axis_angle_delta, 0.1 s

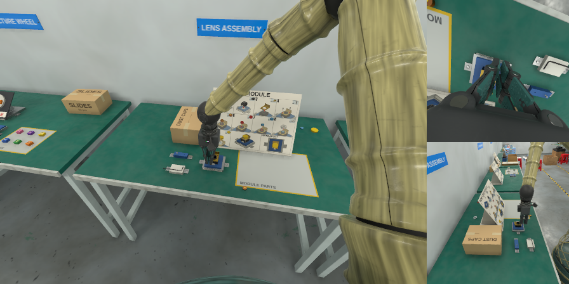R 701 -149 75, 0 0 -100, 41 91 0, 5. Base. Camera 132 -21 668, 73 -19 -65, -25 -97 0

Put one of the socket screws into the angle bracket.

position: 0.0 0.0 -0.3; rotation: -0.52 -0.85 0.12 0.1; gripper: 0.0
base: 0.0 0.0 0.0
